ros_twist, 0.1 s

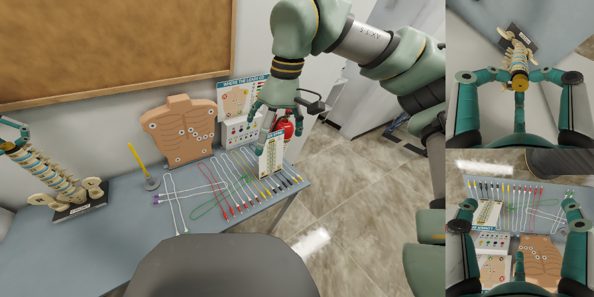R 432 -133 1180, 0 0 -100, 0 100 0, 142, tips 0 -82 147, 71 41 147, -71 41 147. L 437 621 1129, 0 -1 -100, -99 -12 0, 34, tips 0 25 133, 22 -12 133, -21 -13 132. Base. Camera 108 1 1431, 72 -1 -69, -2 -100 0

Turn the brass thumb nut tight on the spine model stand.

right_twist: {linear: {x: 0.000, y: 0.000, z: 0.000}, angular: {x: 0.00, y: 0.00, z: 0.00}}
right_gripper: {position: 0.142}
right_thumb: {thumb_x: 0.000, thumb_y: 0.000, thumb_z: 0.000}
right_index: {index_x: 0.000, index_y: 0.000, index_z: 0.000}
right_middle: {middle_x: 0.000, middle_y: 0.000, middle_z: 0.000}
left_twist: {linear: {x: 0.007, y: 0.000, z: 0.002}, angular: {x: 0.01, y: 0.00, z: 0.43}}
left_gripper: {position: 0.033}
left_thumb: {thumb_x: 0.000, thumb_y: 0.000, thumb_z: 0.000}
left_index: {index_x: 0.000, index_y: 0.000, index_z: 0.000}
left_middle: {middle_x: 0.000, middle_y: 0.000, middle_z: 0.000}
cmd_vel: {linear: {x: 0.000, y: 0.000}, angular: {z: 0.00}}
